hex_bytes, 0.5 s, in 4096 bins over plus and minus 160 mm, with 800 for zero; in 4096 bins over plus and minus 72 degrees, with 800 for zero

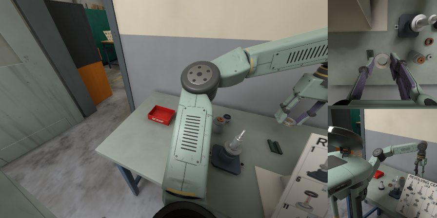R 443 263 279, 1 100 1, -91 0 42, 40. Base. Camera 480, 0 62 78, 100 0 0

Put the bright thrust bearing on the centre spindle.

B56C606EB800800800C1A800800800
